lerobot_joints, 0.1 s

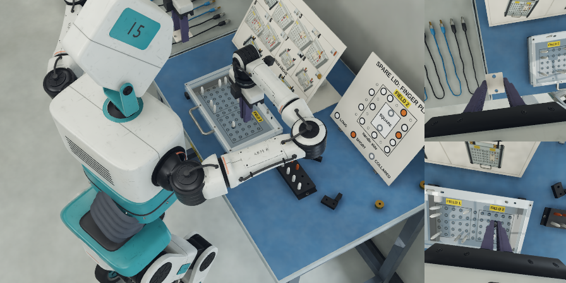R joints 99 34 -91 107 -82 92 -85, 420 -114 60, 0 0 -100, -36 -93 0, 8. L joints 102 41 -86 84 -82 103 -157, 514 242 129, 0 0 -100, -36 -93 0, 47. Torso joints 292. Base. Camera -398 -762 1402, 41 40 -82, 66 -75 -4
{"right_j1.pos": 98.6, "right_j2.pos": 33.5, "right_j3.pos": -90.7, "right_j4.pos": 107.1, "right_j5.pos": -82.2, "right_j6.pos": 91.8, "right_j7.pos": -85.2, "right_grip.pos": 6, "left_j1.pos": 102.1, "left_j2.pos": 41.1, "left_j3.pos": -86.3, "left_j4.pos": 83.9, "left_j5.pos": -81.9, "left_j6.pos": 102.7, "left_j7.pos": -157.2, "left_grip.pos": 36, "t1.pos": 292.0, "forward.pos": 0.0, "left.pos": 0.0, "turn_left.pos": 0.0}

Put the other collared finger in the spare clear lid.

{"right_j1.pos": 97.7, "right_j2.pos": 33.5, "right_j3.pos": -91.2, "right_j4.pos": 107.0, "right_j5.pos": -83.0, "right_j6.pos": 91.0, "right_j7.pos": -85.3, "right_grip.pos": 0, "left_j1.pos": 102.1, "left_j2.pos": 41.1, "left_j3.pos": -86.3, "left_j4.pos": 83.8, "left_j5.pos": -81.9, "left_j6.pos": 102.7, "left_j7.pos": -157.3, "left_grip.pos": 29, "t1.pos": 291.8, "forward.pos": 0.0, "left.pos": 0.0, "turn_left.pos": 0.0}
